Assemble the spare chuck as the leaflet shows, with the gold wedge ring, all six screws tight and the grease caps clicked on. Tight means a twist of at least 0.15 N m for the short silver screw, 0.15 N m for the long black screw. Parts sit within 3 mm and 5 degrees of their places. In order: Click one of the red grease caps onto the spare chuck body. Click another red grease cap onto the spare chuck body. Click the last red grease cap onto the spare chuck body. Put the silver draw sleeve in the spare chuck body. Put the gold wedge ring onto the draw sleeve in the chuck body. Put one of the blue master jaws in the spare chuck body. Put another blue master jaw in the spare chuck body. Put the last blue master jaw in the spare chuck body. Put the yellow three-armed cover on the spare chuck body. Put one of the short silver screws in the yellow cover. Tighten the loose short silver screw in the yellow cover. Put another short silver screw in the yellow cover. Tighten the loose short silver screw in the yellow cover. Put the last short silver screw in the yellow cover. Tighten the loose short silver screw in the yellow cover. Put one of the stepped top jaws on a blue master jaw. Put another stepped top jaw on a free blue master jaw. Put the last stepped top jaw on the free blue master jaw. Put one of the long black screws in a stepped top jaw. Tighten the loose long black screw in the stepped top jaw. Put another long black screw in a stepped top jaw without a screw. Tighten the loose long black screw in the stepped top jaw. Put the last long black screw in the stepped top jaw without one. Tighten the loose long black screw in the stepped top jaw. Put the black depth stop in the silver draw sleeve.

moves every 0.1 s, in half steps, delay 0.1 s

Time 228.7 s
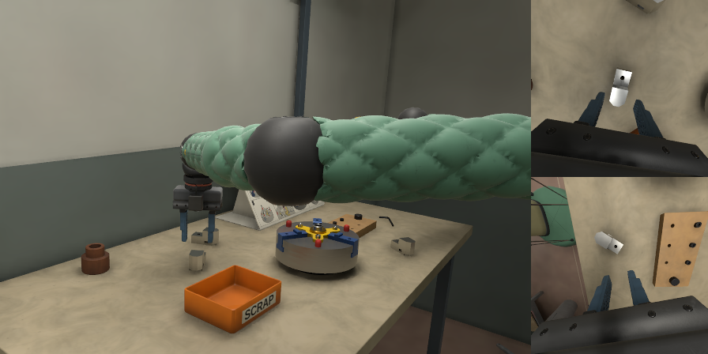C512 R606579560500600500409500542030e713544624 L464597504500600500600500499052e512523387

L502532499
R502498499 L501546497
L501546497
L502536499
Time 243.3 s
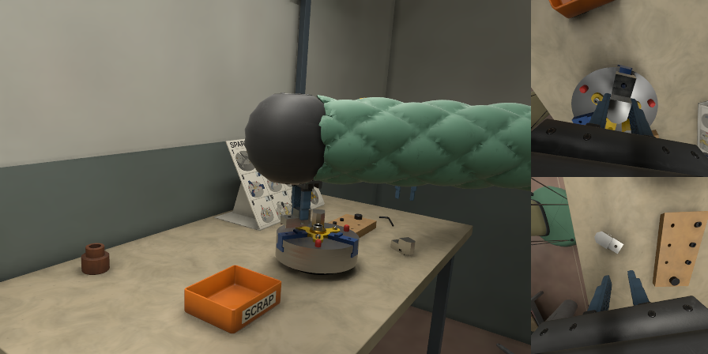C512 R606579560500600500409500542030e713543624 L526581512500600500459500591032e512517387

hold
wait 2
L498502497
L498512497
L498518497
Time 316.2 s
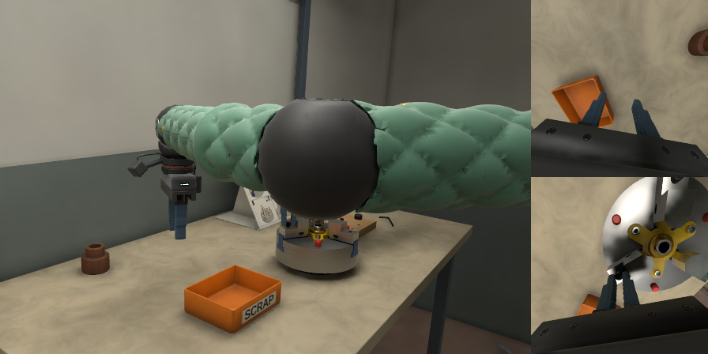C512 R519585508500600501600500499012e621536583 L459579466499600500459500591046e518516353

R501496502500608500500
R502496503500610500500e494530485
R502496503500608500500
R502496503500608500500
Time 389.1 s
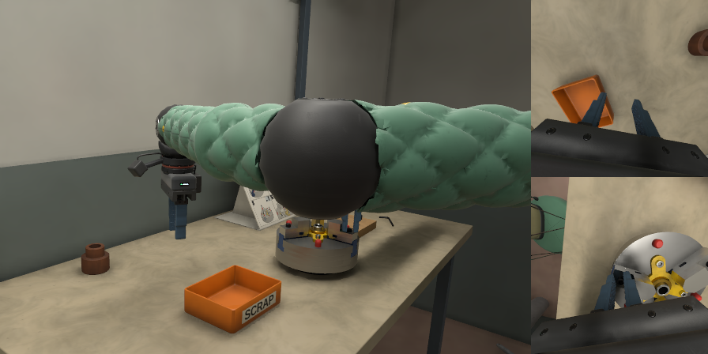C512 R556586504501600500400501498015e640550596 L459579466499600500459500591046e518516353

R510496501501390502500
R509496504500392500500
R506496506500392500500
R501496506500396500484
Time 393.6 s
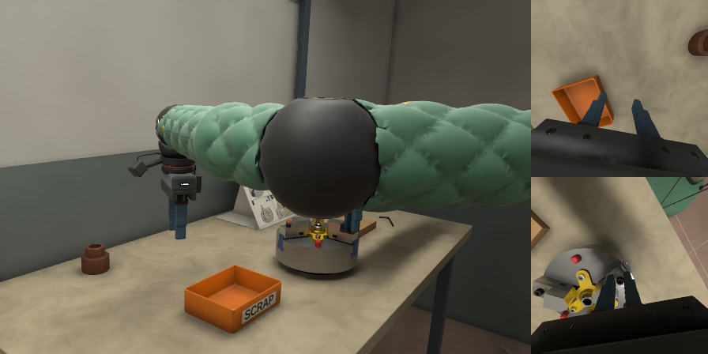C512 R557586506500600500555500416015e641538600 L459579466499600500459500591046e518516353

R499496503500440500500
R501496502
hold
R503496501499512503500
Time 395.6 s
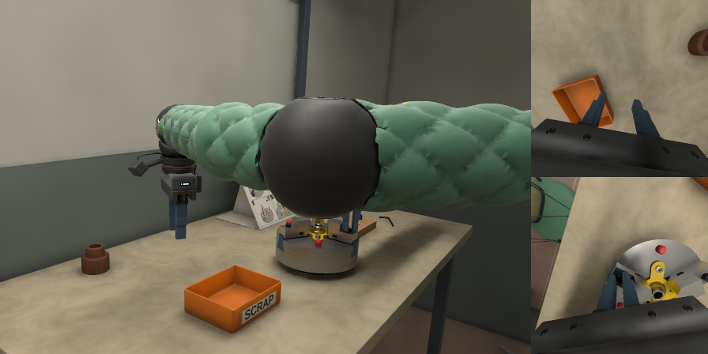C512 R556586505500600500400500490012e640548597 L459579466499600500459500591046e518516353

hold
R502498499500530500500
R502498499500558500500
R500498500500570500500
R503498501500564500500
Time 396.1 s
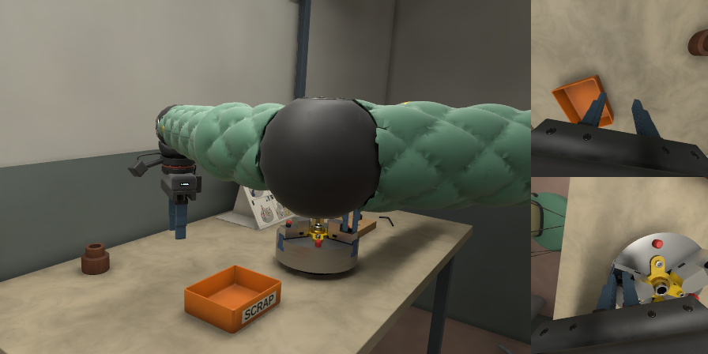C512 R556586505500600500401500512012e640550596 L459579466499600500459500591046e518516353

R503498501500540500500
R504498500500514500500
hold
hold
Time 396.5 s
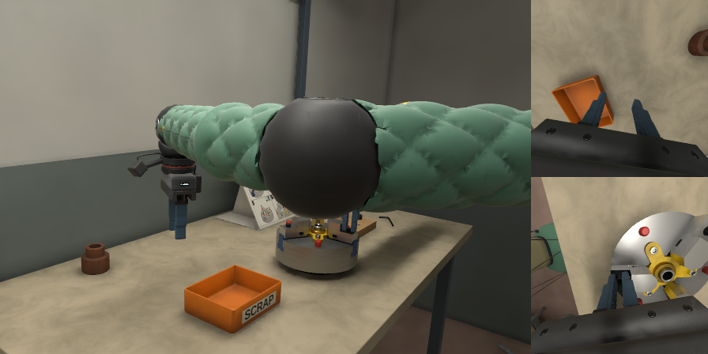C512 R556586505500600500409500542011e640552596 L459579466499600500459500591046e518516353

R504498500500498500515
R504498500500498500505
hold
hold
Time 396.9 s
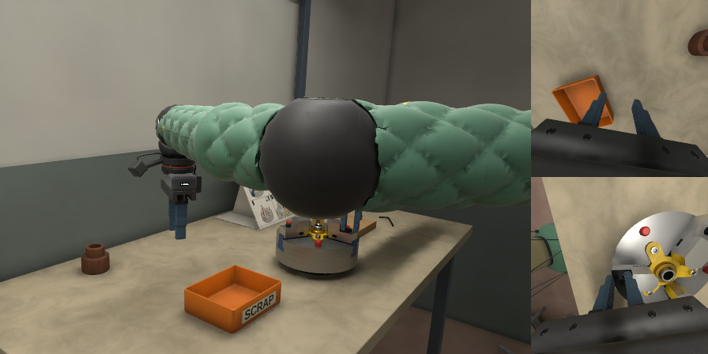C512 R556586504500600500409500542017e640552596 L459579466499600500459500591046e518516353

R500498500500492500500
R502498499500454500500
R504498495498410501500
R507496496498390501500
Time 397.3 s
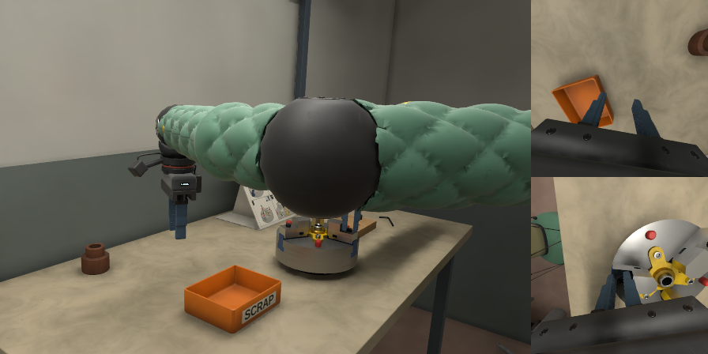C512 R556586505501600501402500519015e640551596 L459579466499600500459500591046e518516353

R508498493500388500500
R509498495500384500500
R510496497498386501500
R509494504498390501500
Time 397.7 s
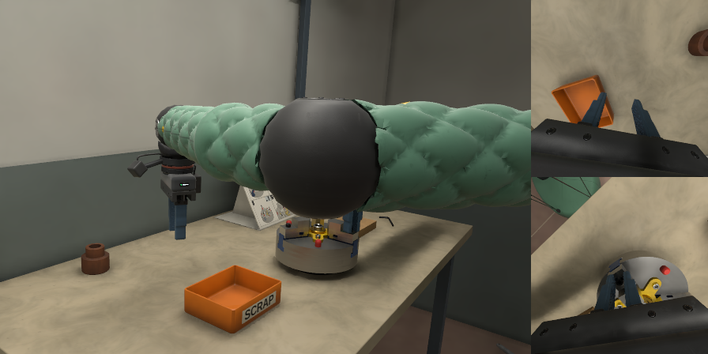C512 R557586504500600501420500440016e640546597 L459579466499600500459500591046e518516353

R507496508500390500500
R502496508500394500500
R501498506500394500500
R501498506500394500500
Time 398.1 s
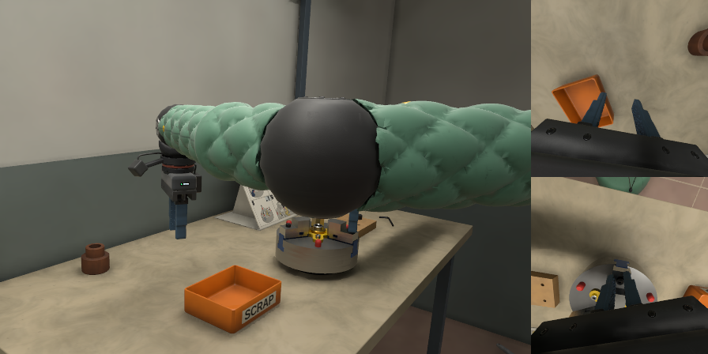C512 R558586505500600500488500401015e641541599 L459579466499600500459500591046e518516353

R500496504500392500500
R499496503498396501500
R499496503498392501485e495484499
R499498503500420500500
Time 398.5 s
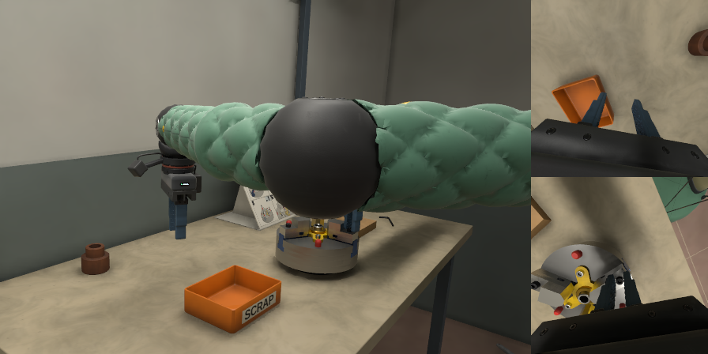C512 R557586506500600500564500423015e641537600 L459579466499600500459500591046e518516353

R498498501500466500500
R500498500
hold
R502498499500530500500
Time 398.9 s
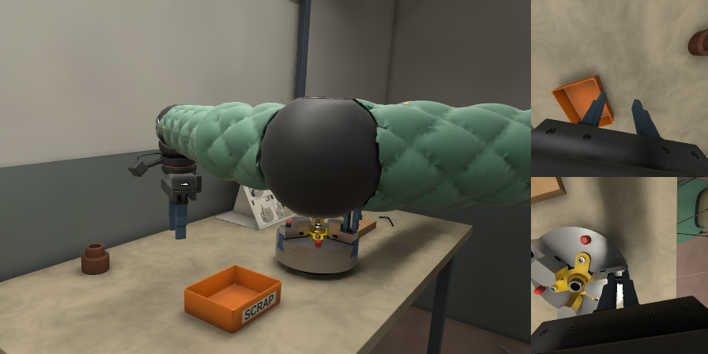C512 R557586506500600500581500442011e641535600 L459579466499600500459500591046e518516353

R502498499500572500500
R503498498501600502500
R503498498501610502500
R502498499500610500500
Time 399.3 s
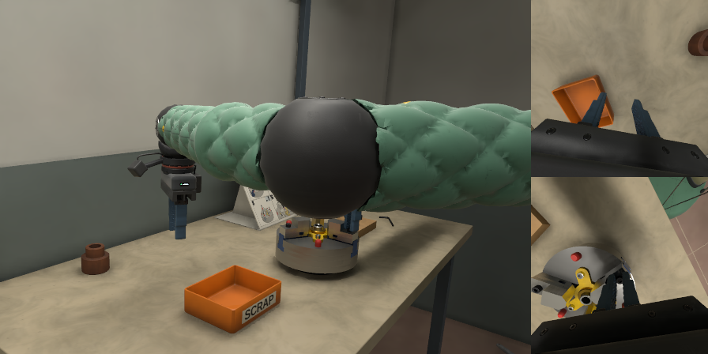C512 R557586506500600500540500409012e641537600 L459579466499600500459500591046e518516353

R502498499500608500500
R502498496501608502500
R502498496501612502500
R501498497500616500500e491520489
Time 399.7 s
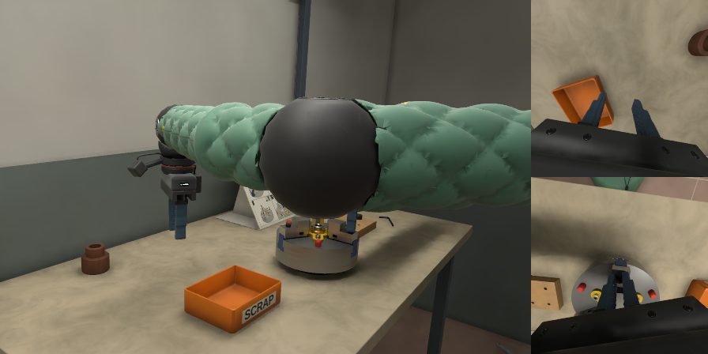C512 R557586505500600500462500408012e641541599 L459579466499600500459500591046e518516353

R501498497500614500500
R501498497500610500500
R501498497500612500500
R500498500500614500500
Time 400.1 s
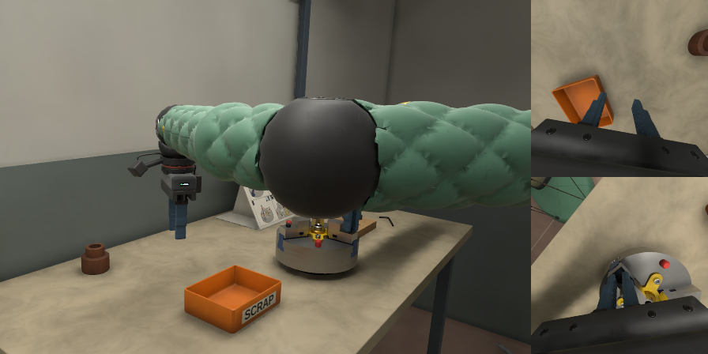C512 R556586505500600500406500467011e640546598 L459579466499600500459500591046e518516353

R500498500500616500500
R500498500500598500514
R502498499500552500504
hold
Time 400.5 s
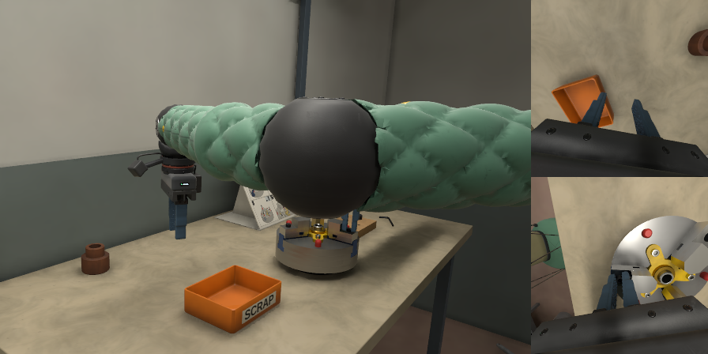C512 R556586505500600500408500540016e640551596 L459579466499600500459500591046e518516353

hold
R502498499500482500500
R503498498500438500500
R505498497500402500500
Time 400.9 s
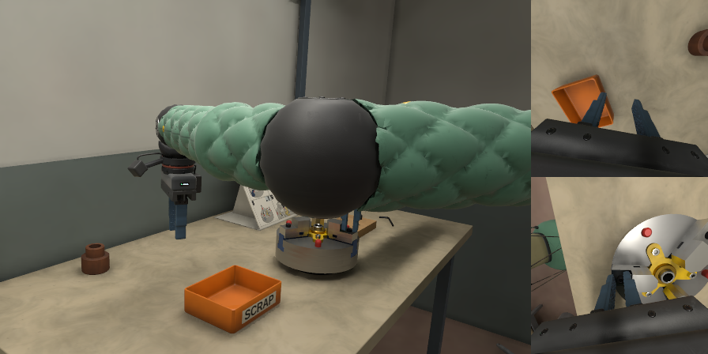C512 R556586505501600500406500533015e640551596 L459579466499600500459500591046e518516353

R508498498498388501500
R509496500498388501500
R510496501500390500500
R509496504501388502500
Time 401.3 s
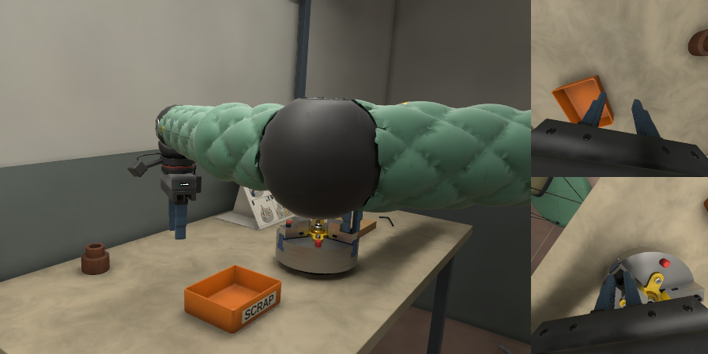C512 R557586504500600500412500453016e640547597 L459579466499600500459500591046e518516353

R505496504500392500500
R501496506500394500484
R500498504498428501500
R502498503498472501500
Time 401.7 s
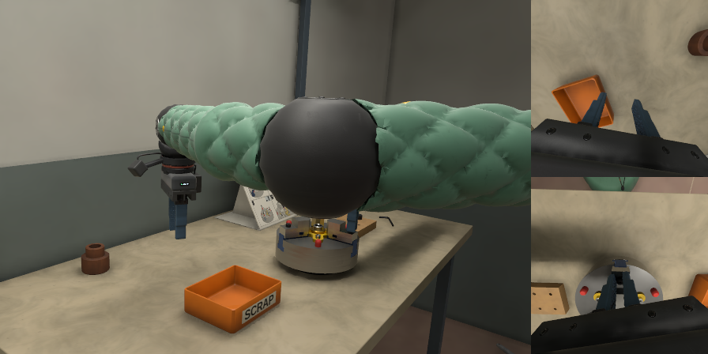C512 R557586505500600500470500405012e640542599 L459579466499600500459500591046e518516353

hold
R503498501500504500500
R502498499500538500500
R500498500500580500500e493512492
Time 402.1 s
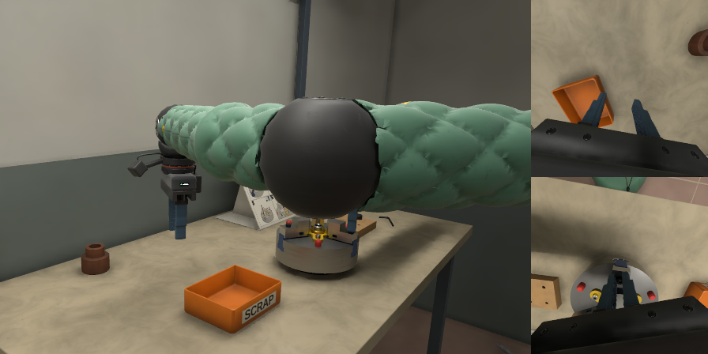C512 R557586505500600500472500404011e641541599 L459579466499600500459500591046e518516353

R499498498500604500500
R499498498500610500500
R501498497500610500500
R501498497500606500500
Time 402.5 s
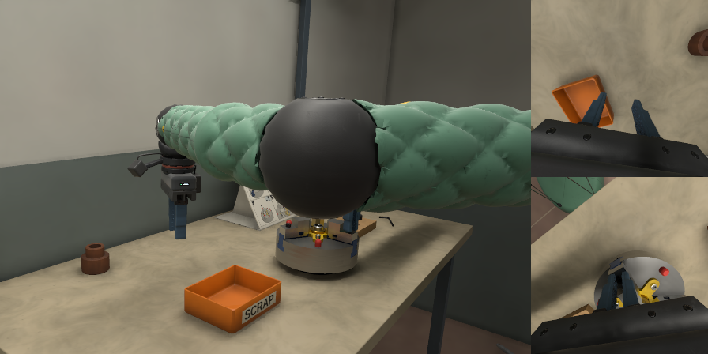C512 R556586505500600500413500450011e640544598 L459579466499600500459500591046e518516353

R502498499500574500500
R503498501
R503498501500506500500
hold
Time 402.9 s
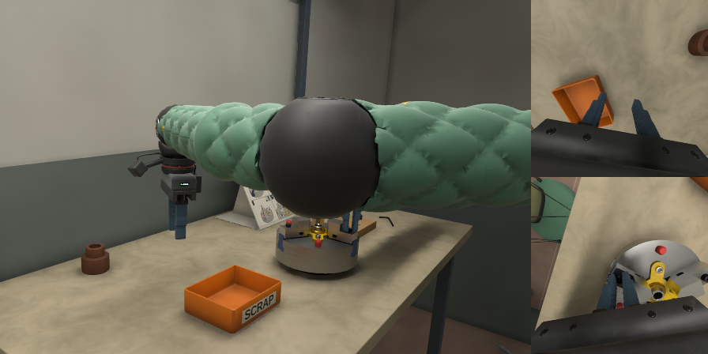C512 R556586505500600500400500490012e640548597 L459579466499600500459500591046e518516353

R503498501500504500500
R503498501500524500500
R501498502500552500500
R503498501500566500500
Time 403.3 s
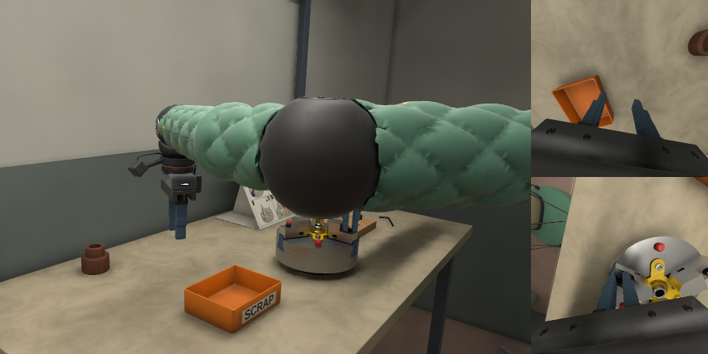C512 R556586505500600500400500503012e640548597 L459579466499600500459500591046e518516353

R502498499500568500500
R502498499502546499500
R504498500502520499500
hold
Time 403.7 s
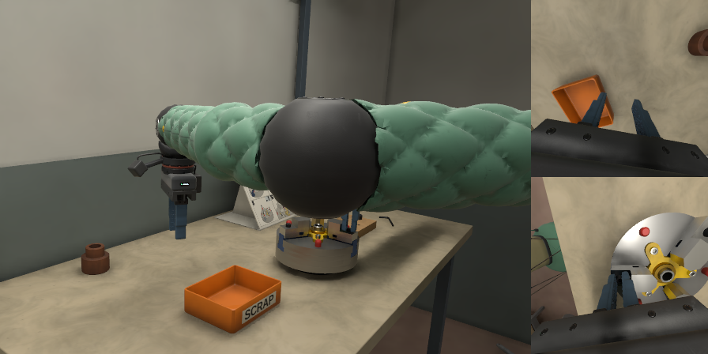C512 R555586505500600500409500541011e640551596 L459579466499600500459500591046e518516353

hold
R504498500500498500514
R504498500500498500505
hold
hold
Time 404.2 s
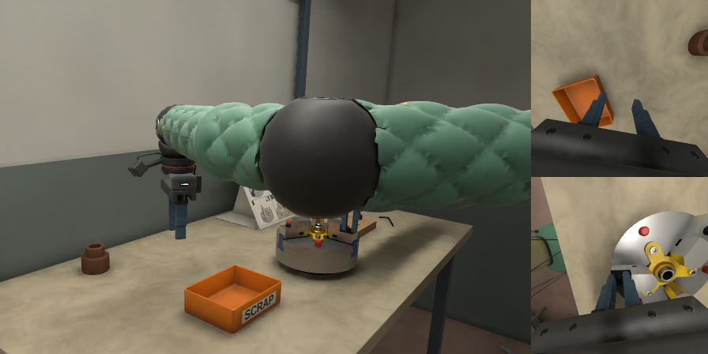C512 R556586505500600501409500542015e640551596 L459579466499600500459500591046e518516353

hold
hold
R502480499
R503464501498500501505
R506458515498496501500
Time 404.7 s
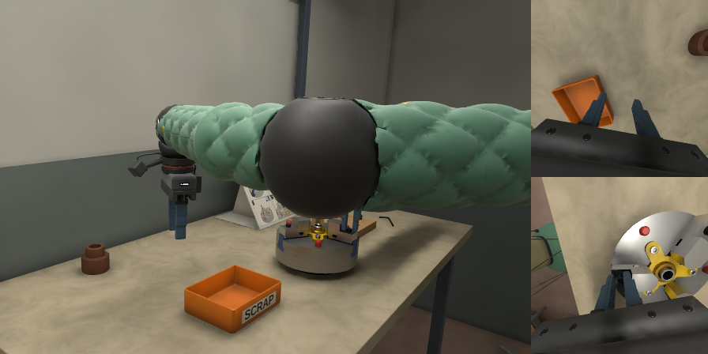C512 R556585505500600501409500542015e640551596 L459579466499600500459500591046e518516353

R512460537500492500500
R522470575501484502500
R533486603501474502505
R540498622500470500500
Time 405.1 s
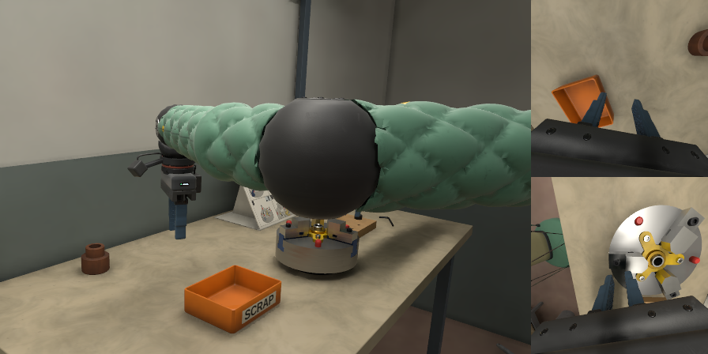C512 R558578513500600500407500536020e645547601 L459579466499600500459500591046e518516353

R539502621500470500504
R538506623500470500500
R537508622500470500504
R537510622500470500500
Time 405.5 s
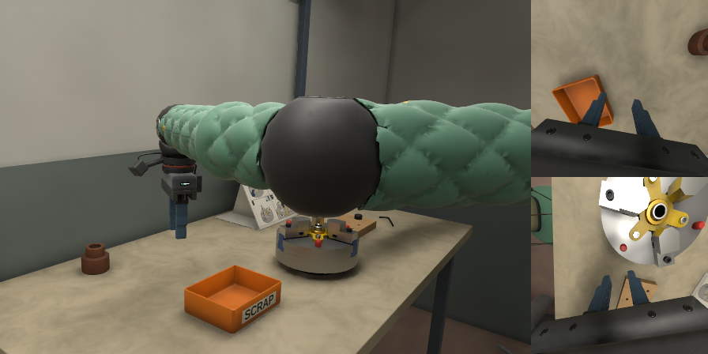C512 R565578536500600500401500516029e666544613 L459579466499600500459500591046e518516353

R537512622500470500504e584488530
R537516622500470500500
R537518622500470500504
R538522619500472500500
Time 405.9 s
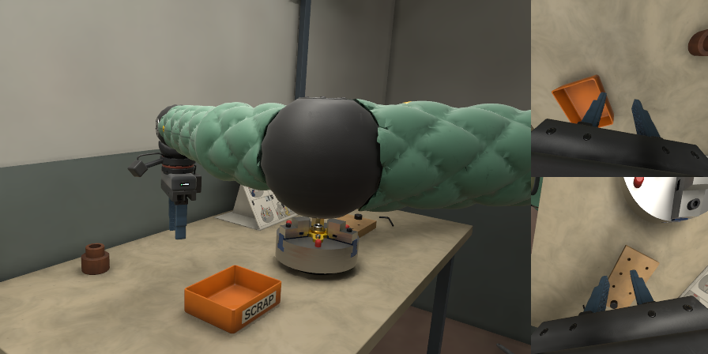C512 R573582566500600499400500490037e687542620 L459579466499600500459500591046e518516352

R537528617500472500503
R536540611503472501500
R530548593501476502500
R522546563500486500500
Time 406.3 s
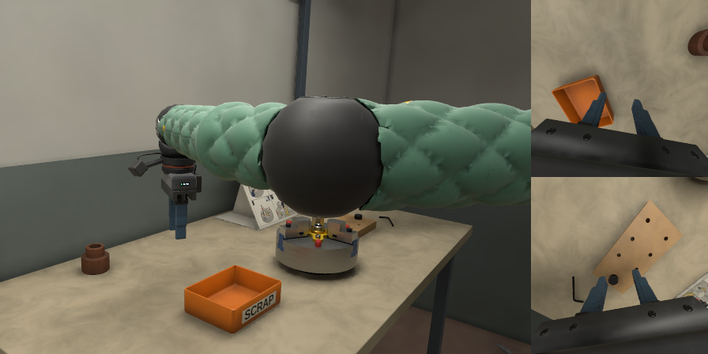C512 R580588591500600499405500469044e703541623 L459579466499600500459500591046e518516352

R510536529500494500500
R505520509
R503504501
hold
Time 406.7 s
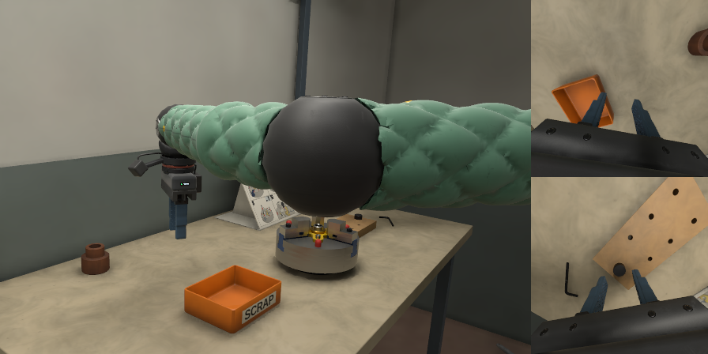C512 R583597600501600499407500463044e708544623 L459579466499600500459500591046e518516352

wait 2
R502498499
hold
R501498497
R501498497
hold
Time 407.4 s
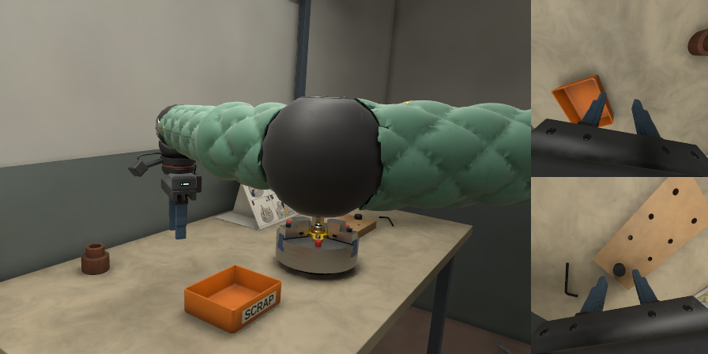C512 R583597600500600499407500463044e707544623 L459579466499600500459500591046e518516353

hold
R503510501
R504524502503498501500e487504498
R504534502e489510497
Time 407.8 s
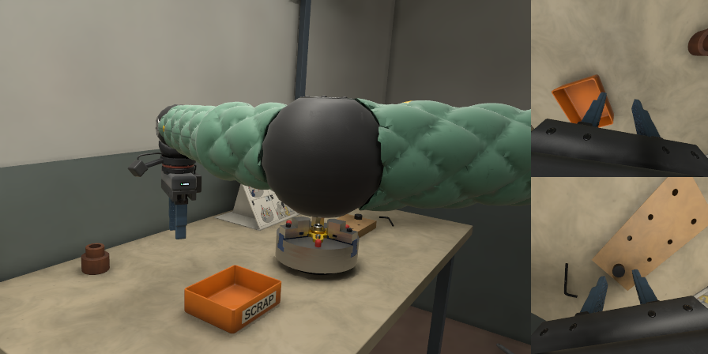C512 R582598600500600499407500463044e707544623 L459579466499600500459500591046e518516352

R504536502
R504530500
R503516501
R503506501
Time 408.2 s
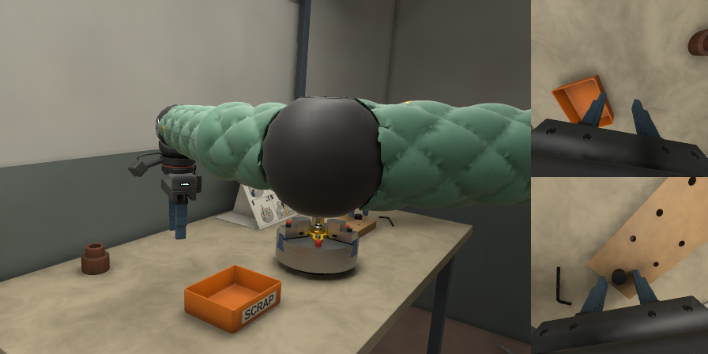C512 R583605600500600500408500462044e708546623 L459579466499600500459500591046e518516352

hold
R503496501500500500460
R503496501500500500460
R502498499500500500460
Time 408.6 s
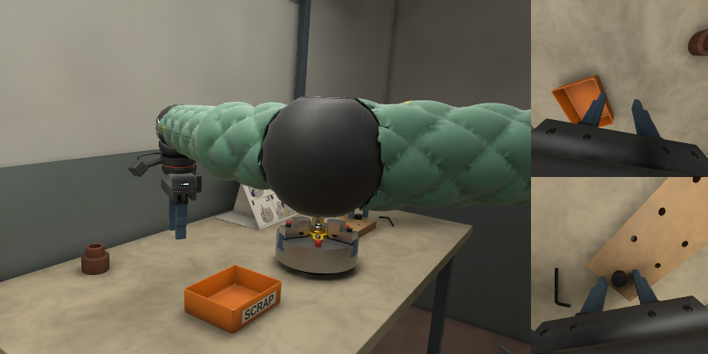C512 R583606601500600500408500462044e708546623 L459579466499600500459500591046e518516352

R502498499500500500466
hold
hold
R503496501
R503488501
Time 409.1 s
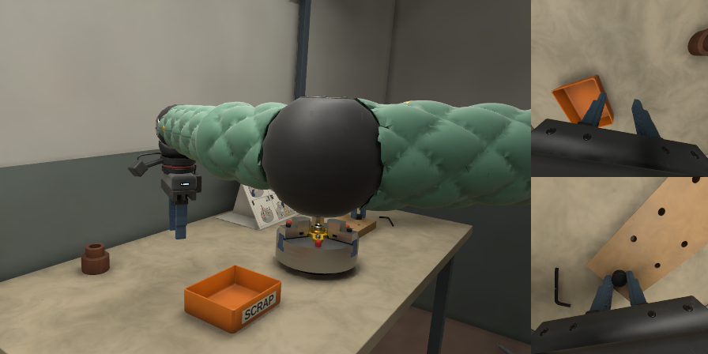C512 R583606600500600500408501462025e708546623 L459579466499600500459500591046e518516353

R503474501
R502454499
R503442498
R502448499
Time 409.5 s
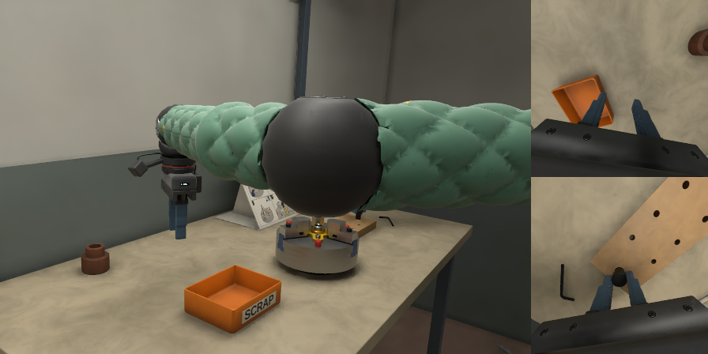C512 R583600601500600500408501462025e708545623 L459579466499600500459500591046e518516352

R502464499
R502482499
hold
hold
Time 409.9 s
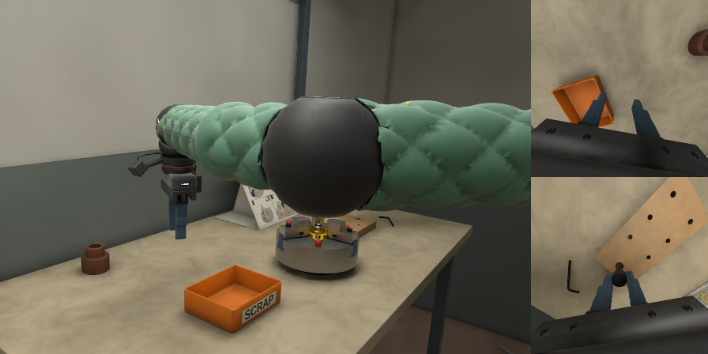C512 R583594600500600500408501462025e707542624 L459579466499600500459500591046e518516352

hold
hold
R504496500
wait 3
R500482496
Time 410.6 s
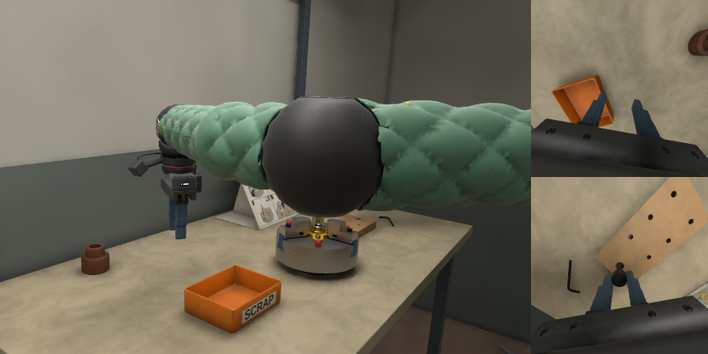C512 R583594601500600500408501462025e708542624 L459579466499600500459500591046e518516352

R495464487
R480446461
R466438432
R453442409e416490490
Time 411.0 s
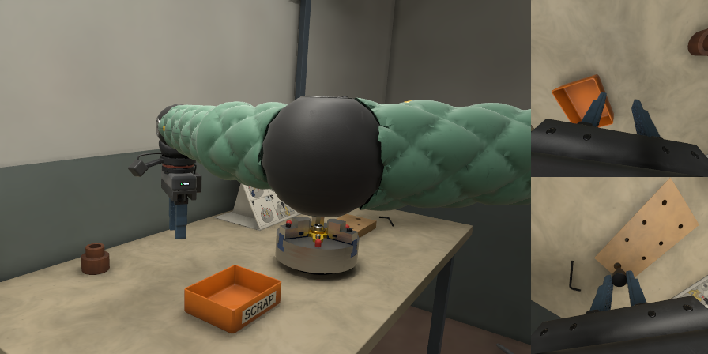C512 R581588597500600500408500462025e704540624 L459579466499600500459500591046e518516352

R447454399e406494484
R444462394500498500500e399496479
R443468392
R443472392
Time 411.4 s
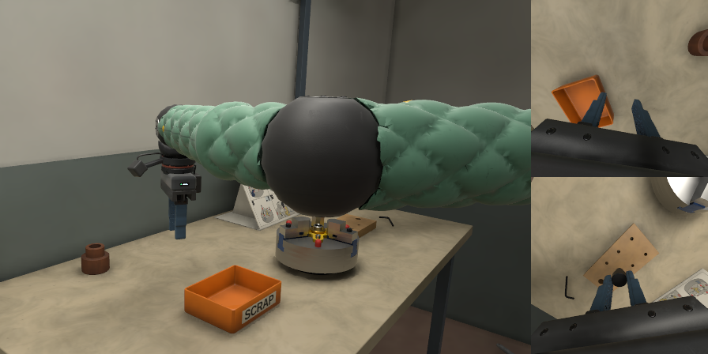C512 R569578576500600501408501461025e687538621 L459579466499600500459500591046e518516353

R443474392498500501500
R443476392
R444480389499498503500
R444484389
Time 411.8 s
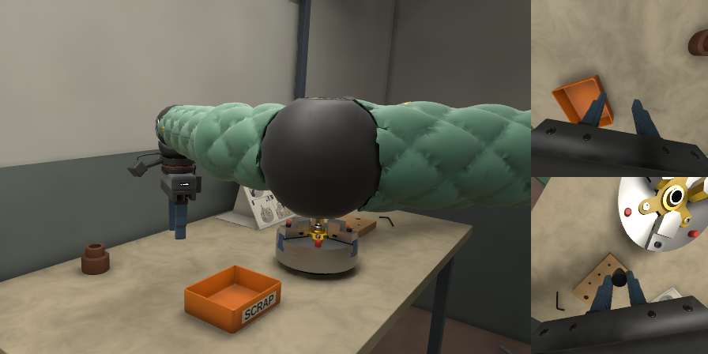C512 R556573552500600500408500461025e665537614 L459579466499600500459500591046e518516353

R444486389
R445494395
R452502408
R468512435498498501500
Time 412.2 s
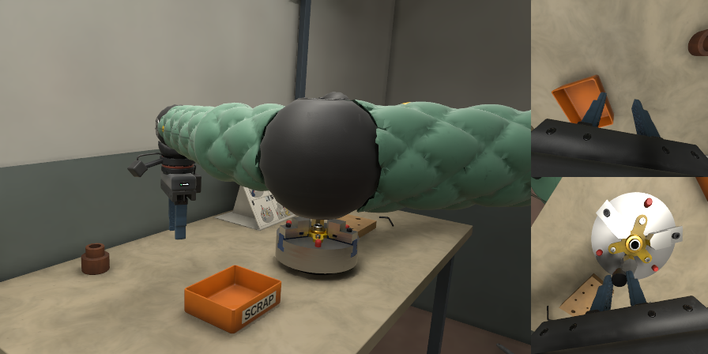C512 R544571528500600500408500460025e644537602 L459579466499600500459500591046e518516353

R485516465
R496510489
hold
hold
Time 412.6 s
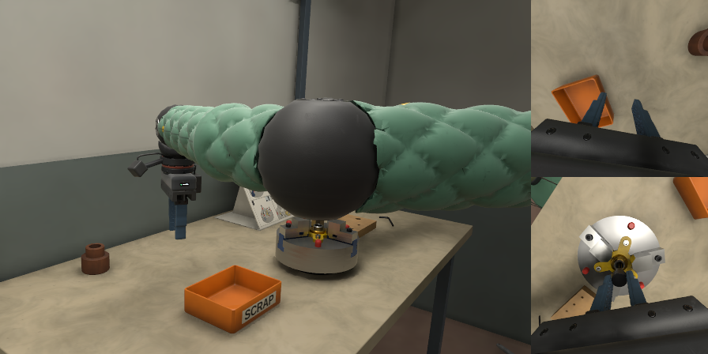C512 R538574518500600500409500460025e637539596 L459579466499600500459500591046e518516353

hold
R503510498502500499500
R504520500
R504524500
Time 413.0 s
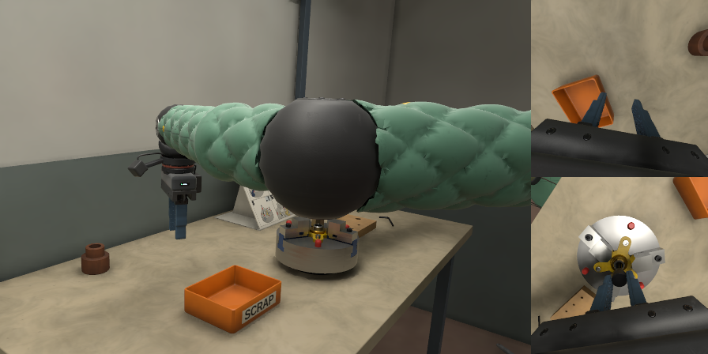C512 R538575518500600500409500459025e636539596 L459579466499600500459500591046e518516352

R503524501
R503532501
R503538501
R504532500
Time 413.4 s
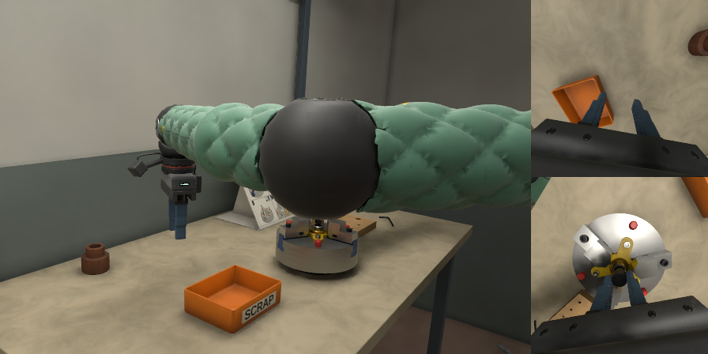C512 R538582518500600500409500460025e637543596 L459579466499600500459500591046e518516353

R504518500
R503506501
hold
hold
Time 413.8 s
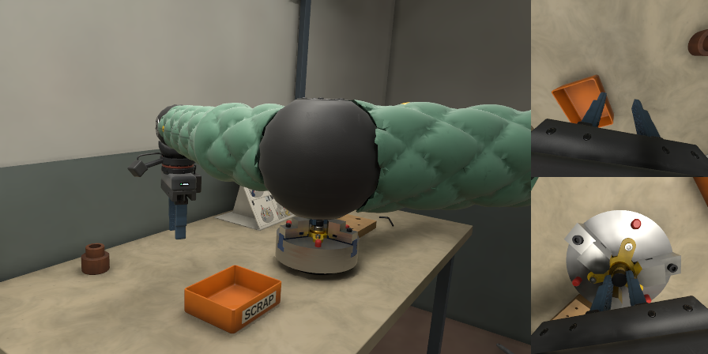C512 R539587518500600500409500460025e638546596 L459579466499600500459500591046e518516353

hold
R503498501500500500514
R503498501500500500505
hold
hold
